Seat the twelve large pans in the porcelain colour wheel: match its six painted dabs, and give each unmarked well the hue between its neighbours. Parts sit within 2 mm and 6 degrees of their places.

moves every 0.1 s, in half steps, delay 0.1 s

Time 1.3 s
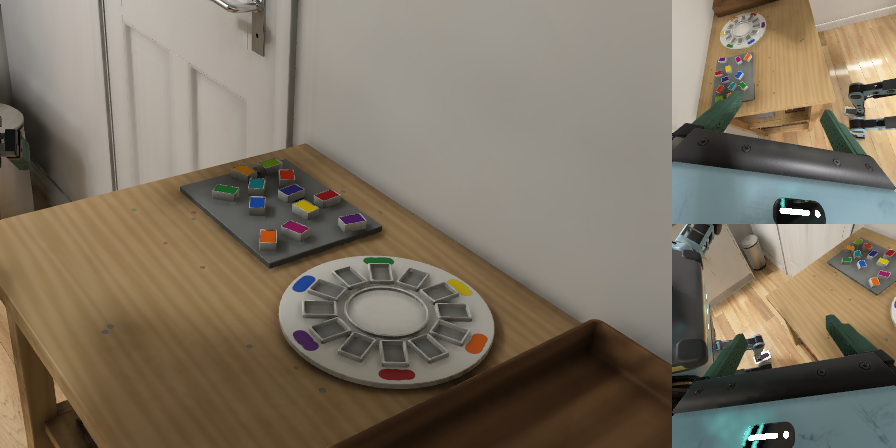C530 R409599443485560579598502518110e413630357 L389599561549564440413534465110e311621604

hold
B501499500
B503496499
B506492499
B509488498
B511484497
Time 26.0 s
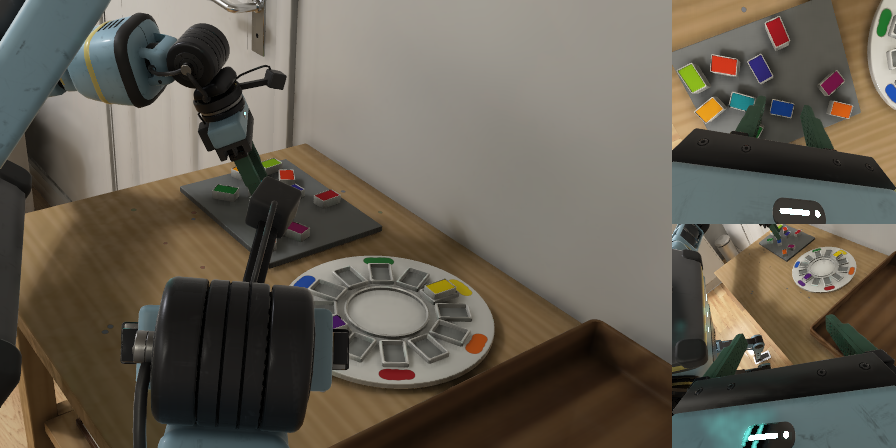C530 R483599378492560580600502509110e480630291 L477653538540592502505500400050e380619549

hold
L500510500
L501520498
L500526500
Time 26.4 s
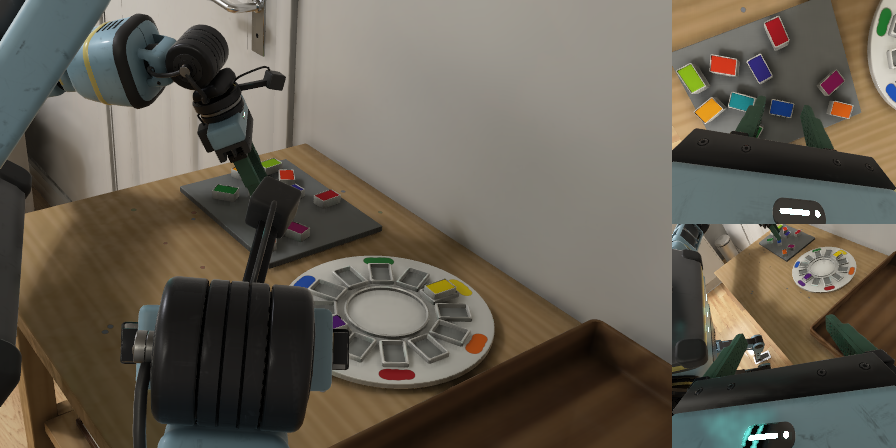C530 R483599378492560580600502509110e480630291 L477654537540592502505500400050e380620549

L500524500
L500516500
L500510500
hold
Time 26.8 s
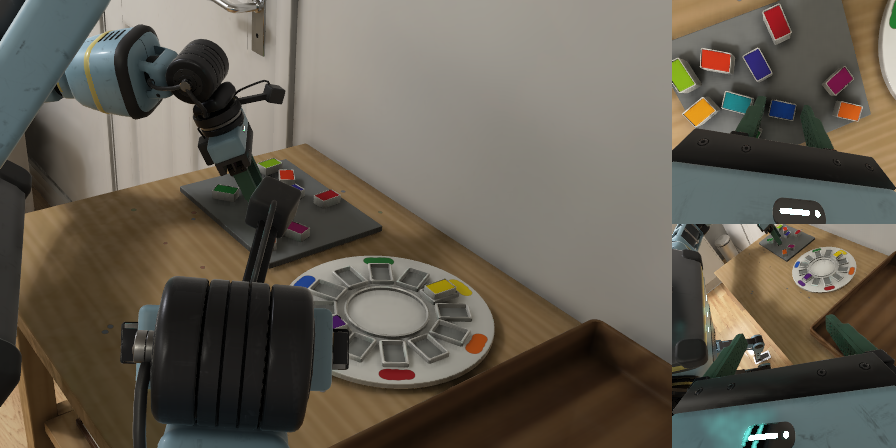C530 R483599378492560580600502509110e480630291 L477658537540592502505500400050e380620549

hold
L500500500500502500481
hold
hold
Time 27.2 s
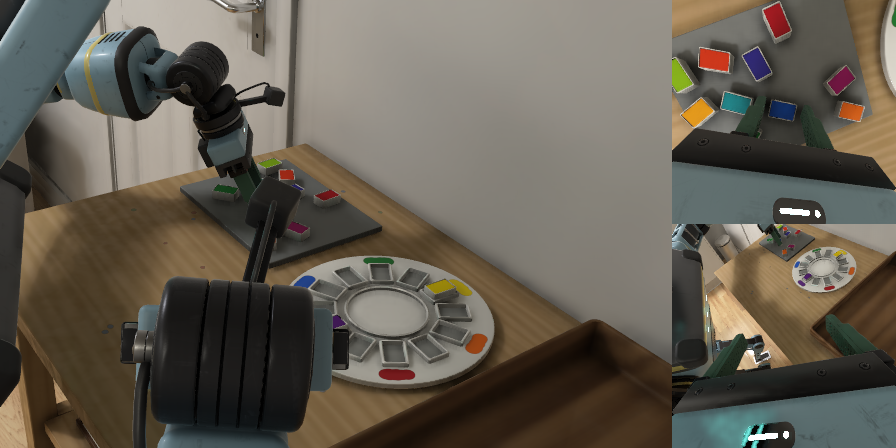C530 R483599378492560580600502509110e480630291 L477659537540592502505500400046e379620549

hold
hold
L500500500500500500495
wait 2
L500484500
L502470496500498500500
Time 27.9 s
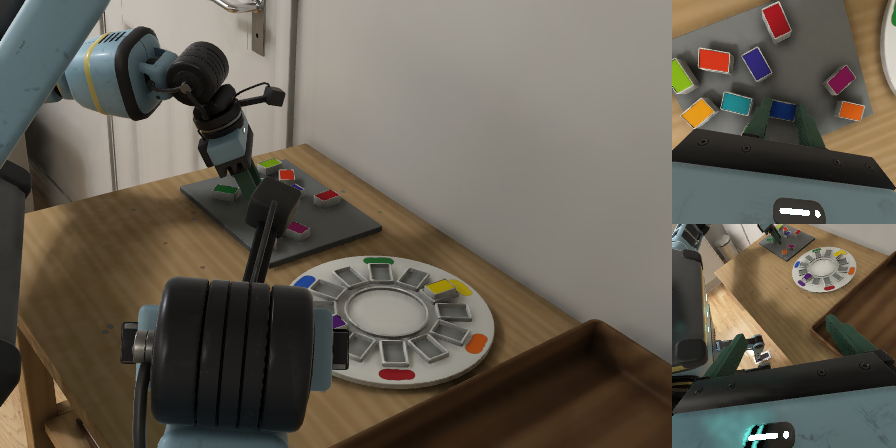C530 R483599378492560580600502509110e480630291 L477659538540592502505500400035e379620549

L506468487500490500500
L513472477500482500500
L521476463500476500500e542488499
L527478451499470502500
